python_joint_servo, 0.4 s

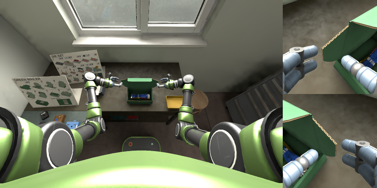R joints 14 10 87 63 -104 30, 600 -162 947, 58 51 -63, 64 -77 -4, 33, tips 0 -26 145, 12 25 147, -12 25 147. L joints 18 15 81 63 -109 26, 609 191 948, 55 -55 -63, -68 -73 4, 34, tips 0 25 145, 12 -25 147, -12 -26 147. Torso joints 702. Base. Head 0 62. Camera 97 0 1688, 47 0 -88, 0 -100 0
right.servo_j([0.248, 0.175, 1.520, 1.107, -1.810, 0.525])
right.gripper.move(0.033)
right.move_thumb(0.000, -0.026, 0.145)
right.move_index(0.012, 0.025, 0.147)
right.move_middle(-0.012, 0.025, 0.147)
left.servo_j([0.308, 0.253, 1.418, 1.098, -1.906, 0.448])
left.gripper.move(0.034)
left.move_thumb(0.000, 0.025, 0.145)
left.move_index(0.012, -0.025, 0.147)
left.move_middle(-0.012, -0.026, 0.147)
torso.move(0.702)
base.move(0.000, 0.000, 0.000)
head.move(-0.001, 1.082)

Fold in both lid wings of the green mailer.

right.servo_j([0.204, 0.238, 1.393, 1.093, -1.776, 0.513])
right.gripper.move(0.034)
left.servo_j([0.264, 0.346, 1.239, 1.071, -1.895, 0.390])
